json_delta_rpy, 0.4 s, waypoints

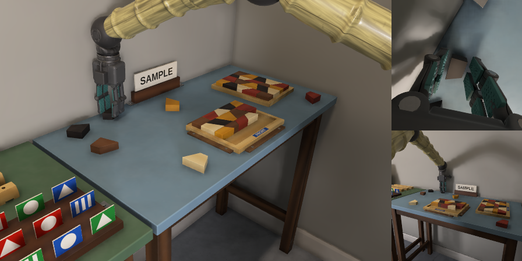R 985 -305 34, 4 -1 -100, -99 10 -4, 39. Camera 440 600 530, 25 -84 -48, -95 -31 4

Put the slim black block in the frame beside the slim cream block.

{"arm": {"position": {"x": -0.8, "y": -0.2, "z": -0.4}, "grip": 0.18}}
